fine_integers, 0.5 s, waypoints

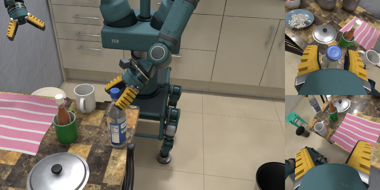R 437 -403 270, 52 52 -68, 62 -77 -11, 87. L 695 0 207, 45 -67 -59, -83 -56 0, 61. Camera 1387 191 780, -78 -11 -62, -15 99 1
43749,-40265,26984,-24582,-8026,-10171,8701,69519,-37,20737,21824,-11657,11101,6145

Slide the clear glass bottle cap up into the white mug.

43740,-40250,26993,-24578,-8029,-10172,8699,69537,-22,20758,21864,-11607,11137,2154
